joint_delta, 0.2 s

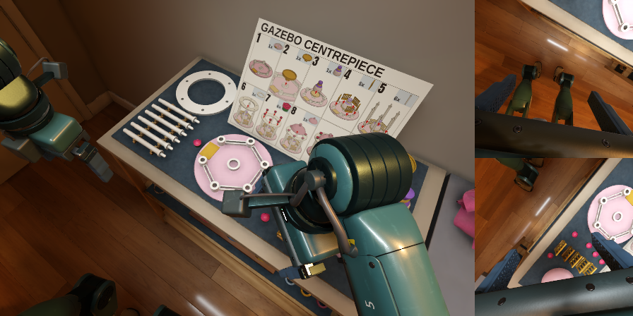R joints 65 81 -49 115 -76 100 -94, 363 -347 256, -1 21 -98, 77 62 12, 110. L joints 101 18 -87 110 -78 92 -88, 352 6 254, 0 0 -100, 0 -100 0, 110. Torso joints 414. Base. Camera 236 -337 647, 49 19 -85, 36 -93 0

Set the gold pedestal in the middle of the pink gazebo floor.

R607443380489482493663500 L498500499501498498500500 T501
